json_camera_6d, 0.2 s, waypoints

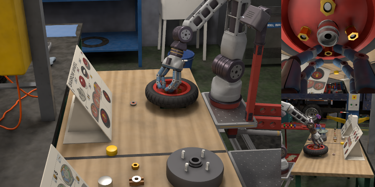R 115 -28 1722, -29 95 10, 76 29 -58, 23, tips 18 -20 147, 18 19 146, -18 19 147, -18 -19 147. Base. Camera 866, -1 -89 -46
{"arm": {"position": [0.115, -0.028, 1.722], "rotation": [0.582, 0.093, 0.808, 0.759, 0.294, -0.581], "gripper": 0.023, "thumb": [0.018, -0.020, 0.147], "index": [0.018, 0.019, 0.146], "middle": [-0.018, 0.019, 0.147], "ring": [-0.018, -0.019, 0.147]}, "base": [0.000, 0.000, 0.000]}

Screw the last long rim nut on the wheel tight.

{"arm": {"position": [0.094, -0.023, 1.715], "rotation": [0.583, 0.089, 0.807, 0.759, 0.293, -0.581], "gripper": 0.021, "thumb": [0.018, -0.018, 0.146], "index": [0.018, 0.019, 0.146], "middle": [-0.018, 0.019, 0.147], "ring": [-0.018, -0.019, 0.147]}, "base": [0.000, 0.000, 0.000]}
